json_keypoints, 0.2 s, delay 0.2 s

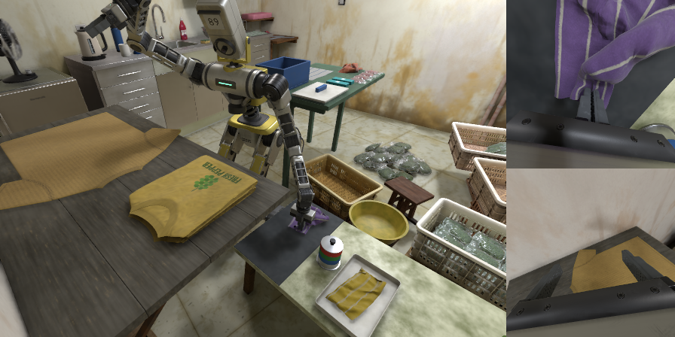R 515 -226 900, 81 -35 -46, -39 -92 1, 110. L 140 444 21, 0 0 -100, 0 100 0, 3. Base. Camera 1018 773 1003, -68 -47 -56, -56 83 -2
{"right": {"points": [417.0, -183.8, 955.7, 540.1, -166.3, 899.5, 489.1, -285.9, 900.9]}, "left": {"points": [140.0, 443.8, 141.5, 139.8, 454.9, 21.4, 139.9, 432.1, 21.5]}, "base": [0.0, 0.0, 0.000]}

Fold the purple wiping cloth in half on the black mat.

{"right": {"points": [417.1, -183.6, 955.7, 540.2, -166.1, 899.4, 489.2, -285.7, 900.9]}, "left": {"points": [138.8, 448.5, 141.1, 138.5, 461.1, 21.1, 138.6, 435.5, 21.1]}, "base": [0.0, 0.1, 0.000]}
